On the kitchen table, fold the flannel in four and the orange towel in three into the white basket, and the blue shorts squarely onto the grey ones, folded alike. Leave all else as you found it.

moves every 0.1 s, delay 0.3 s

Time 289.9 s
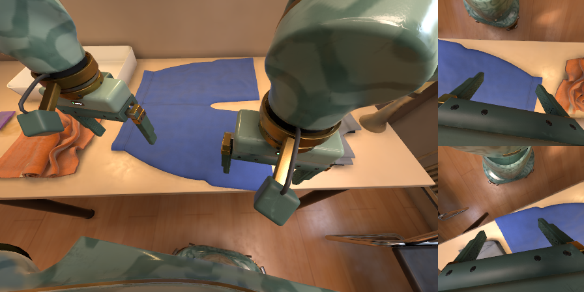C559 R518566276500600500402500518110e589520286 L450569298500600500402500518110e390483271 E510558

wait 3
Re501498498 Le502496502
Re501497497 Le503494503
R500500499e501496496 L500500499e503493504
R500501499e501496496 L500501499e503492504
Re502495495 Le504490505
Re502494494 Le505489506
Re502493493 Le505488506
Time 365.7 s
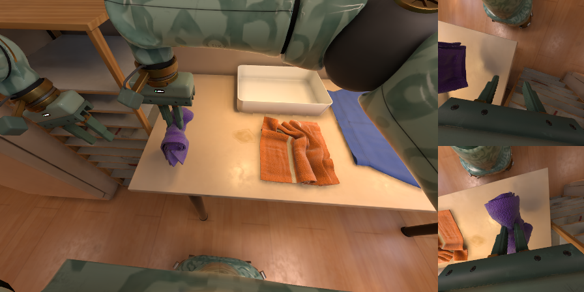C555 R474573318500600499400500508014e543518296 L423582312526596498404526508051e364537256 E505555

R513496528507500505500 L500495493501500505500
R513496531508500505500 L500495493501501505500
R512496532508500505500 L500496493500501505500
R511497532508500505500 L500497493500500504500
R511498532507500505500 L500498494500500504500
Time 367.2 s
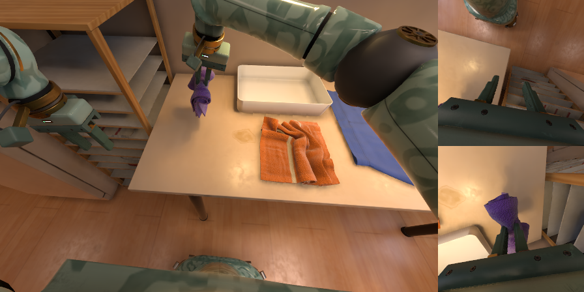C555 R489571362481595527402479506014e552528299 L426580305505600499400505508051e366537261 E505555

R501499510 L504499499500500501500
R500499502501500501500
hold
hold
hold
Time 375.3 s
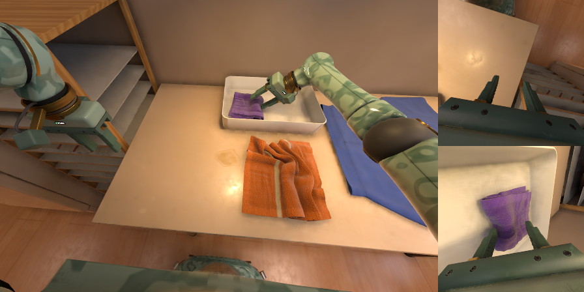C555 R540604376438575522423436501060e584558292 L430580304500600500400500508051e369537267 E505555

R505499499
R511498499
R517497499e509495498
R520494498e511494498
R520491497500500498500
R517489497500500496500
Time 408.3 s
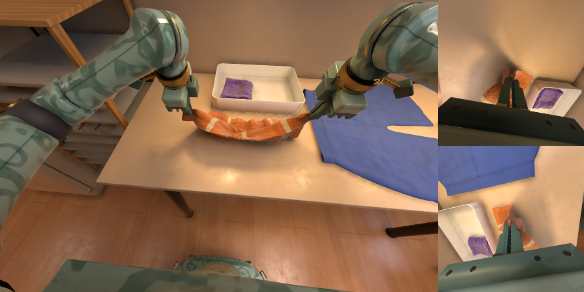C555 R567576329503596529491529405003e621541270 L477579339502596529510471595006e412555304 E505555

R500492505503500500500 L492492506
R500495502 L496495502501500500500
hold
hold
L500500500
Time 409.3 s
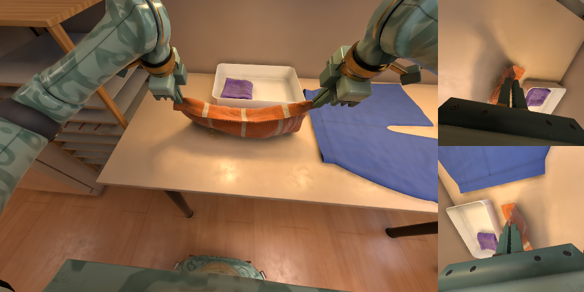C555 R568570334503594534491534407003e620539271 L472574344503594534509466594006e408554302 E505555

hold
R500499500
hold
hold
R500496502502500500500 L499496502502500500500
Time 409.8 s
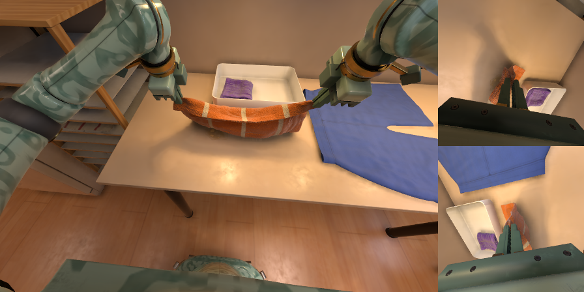C555 R568570334503594534491534407003e620539271 L472574344503594534509466594006e408554302 E505555

R499492504503500500500 L498491504503500500500
R499487507504500499500 L497487508504500500500e502500501
R499484510506501499500 L496485510505500500500
R499483512506501499500 L497484512506500499500
R499482512506500500500 L497483512507500499500
R499482512507500500500 L496483512507500500500
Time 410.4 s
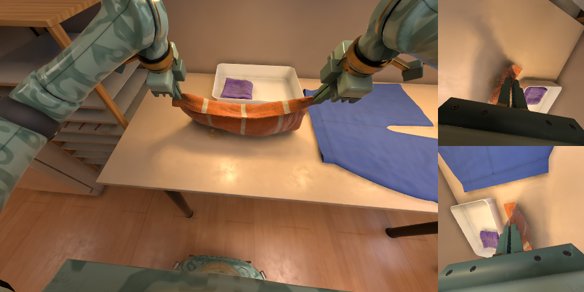C555 R567567336504593537491537408003e619538272 L471571346503593537509463592006e408553303 E505555

R500483512507500499500 L496484512507500500500
R500484512507500499500 L497484512506500499500
R499484512507500499500 L497485513506500499500
R499483512507500499500 L497485513507500500500
R499483513507500500500 L497486513507500500500e506505501
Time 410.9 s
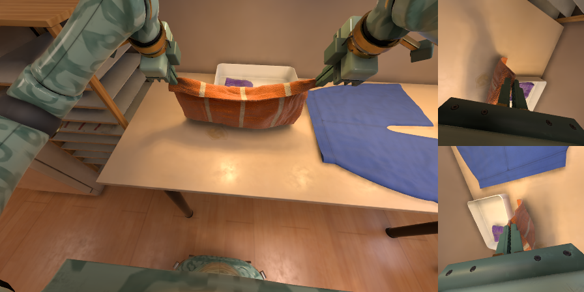C555 R567558343505588547491548413003e617536274 L469562352504588548509452587006e409552303 E505555

R499484513507500500500 L497485513507500499500e506506501
R500485513508500499500 L497485513507500499500e506505501
R500484514508500499500 L496486514508500500500
R499485513507500499500 L497487514508500500500
R499487511506500500500 L498489511506500500500
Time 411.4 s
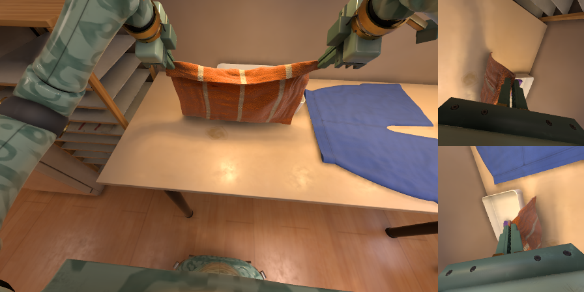C555 R567550350506582557491558419003e615534276 L468554360506582557508442581006e411553304 E505555

R500491507505500500500 L498492508504500500500
R500495503 L499495503
hold
hold
hold
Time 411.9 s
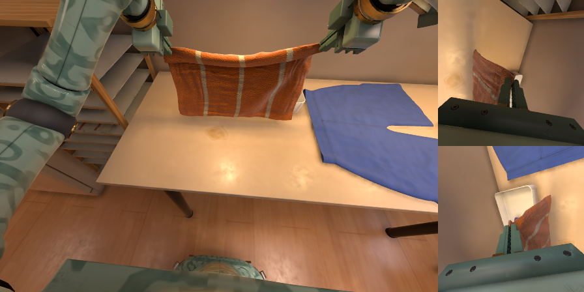C555 R567544356507575566492566426003e613534278 L467548366506575566508434574006e414555304 E505555

hold
hold
hold
hold
hold
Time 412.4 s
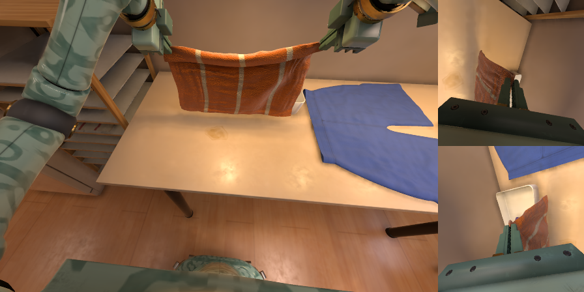C555 R567543357507574567492567426003e613534278 L467548367506574566508433574006e414555304 E505555

hold
hold
R501504501 L498503501
R502509502 L496508503
R502514502 L496514503500500499500
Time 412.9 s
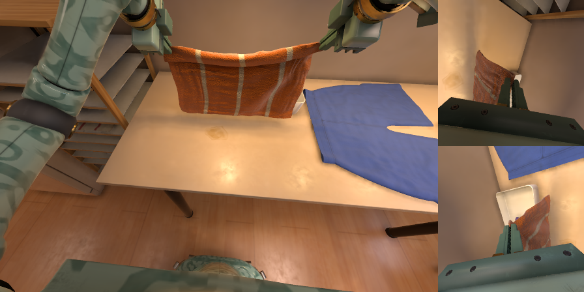C555 R567543357507574567492567426003e613534278 L467548366506575566508433574006e414555304 E505555

R502516500499500500500 L497516500499499499500
R501517495498500500500 L497516495498499500500
R500517491497500500500 L497515492497500501500
R499516487497500500500 L498515488496500501500
R498515484497500500500 L499514485496500500500
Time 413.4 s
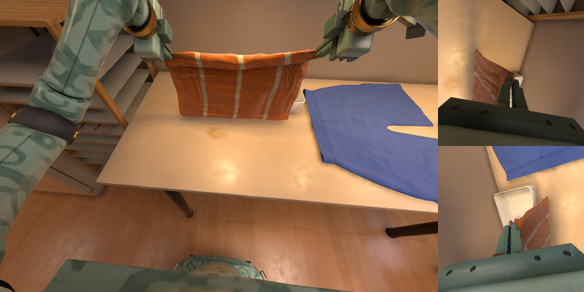C555 R567549357507575566492566426003e613538278 L465553368507575566507434575006e413559303 E505555

R499515481497500500500 L498513483496500500500e493507495
R498515480497500500500 L498513482496500501500
R499515480497500500500 L498513482496500501500
R499514481497500500500 L498513482496500500500
R498515482497500500500 L498514483495500500500
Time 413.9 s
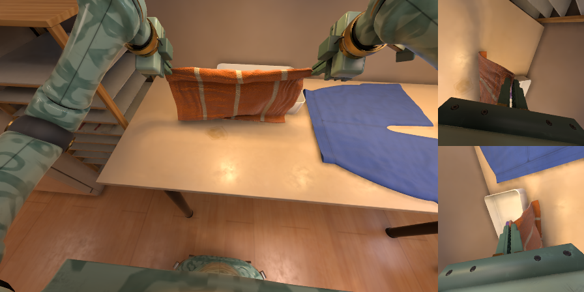C555 R567558350506578562492562422003e616541274 L464561361506579561507439579006e409562300 E505555

R498515484496500500500 L499514484495500501500
R499516484496500500500 L499514485495500501500
R499515484496500501500 L499514485495500500500
R499515484497500501500 L498513485495500500500
R499515484497500500500 L498513485495500501500
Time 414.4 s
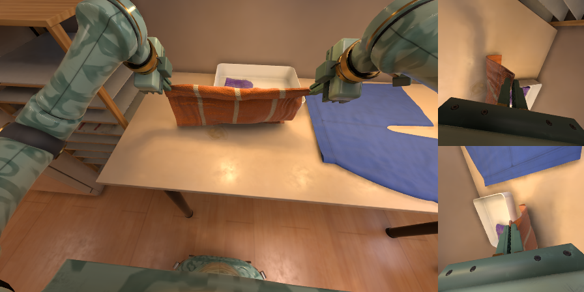C555 R566566341506581558492558419003e620542270 L463569352505584555508445583006e405563297 E505555

R498516484496500500500 L498514485495500501500
R498515484496500500500 L499514485495500500500
R499514484496500500500 L499514485495500500500e496505495
R499515484496500500500 L499513484496500501500e496505495
R499515484496500500500 L498513484496500501500e495503495
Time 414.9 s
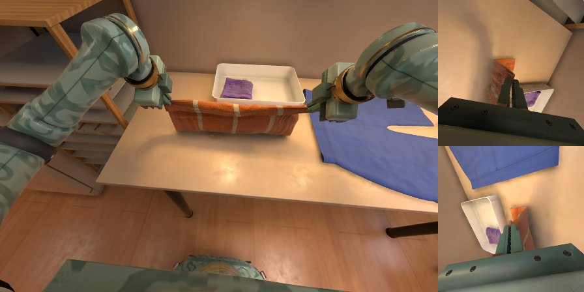C555 R565575332505585553492553416003e622545267 L462577344505588547509453588006e401564295 E505555

R498514483497500501500 L498513485495500500500e495502495
R499514483497500501500 L499512484495500500500e495502495
R499514483496500500500 L499512484495500501500
R498514483496500500500 L498512484495500501500
R498514483496500500500 L498512484494500500500
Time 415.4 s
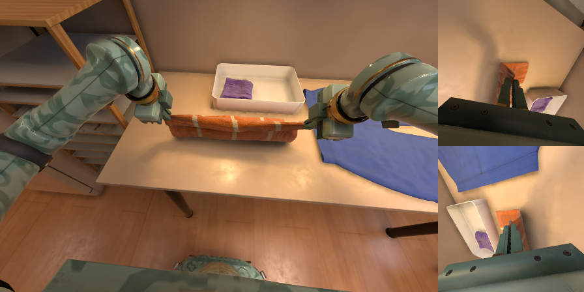C555 R564583324505588547491548413003e624547264 L462585336504592539509460591006e398566292 E505555

R499513482495500500500 L499512484494500500500
R499513482495500501500 L499512484494500501500
R498513482496500501500 L498511484495500501500
R498513482496500500500 L498511484495500501500
R499512482495500500500 L499511483494500500500
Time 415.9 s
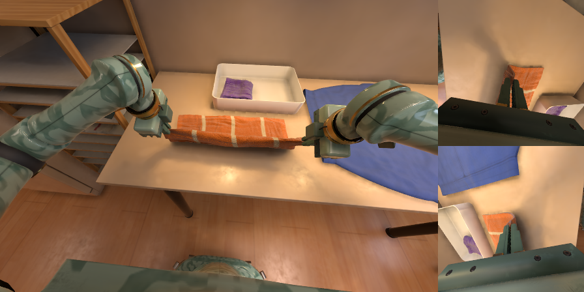C555 R563591315505591541491541409003e625549261 L461592328503595530509470595006e395567290 E505555

R499512482495500500500 L499510484494500500500
R498512481496500500500 L498510484494500501500e498504496
R498512481496500500500 L498510483494500501500
R499512481495500501500 L499510483494500500500
R499512482495500501500 L499510484495500500500
